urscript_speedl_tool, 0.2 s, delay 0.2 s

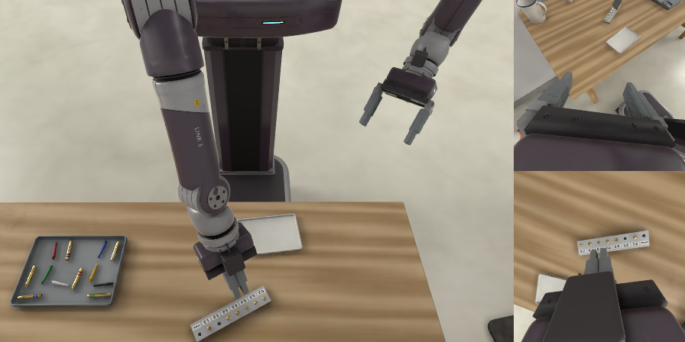R -27 657 207, 22 89 -39, -87 0 -49, 6. L 287 544 513, -43 64 -63, -72 17 67, 94. Camera 720, 1 81 59, 100 -1 0

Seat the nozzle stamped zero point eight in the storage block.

speedl(in_tool([0.039, 0.094, 0.052, -0.08, 0.01, 0.15]), a=5) # right
rq_move(255) # right
speedl(in_tool([0.004, 0.003, 0.002, 0.00, 0.00, 0.00]), a=5) # left
rq_move(0) # left
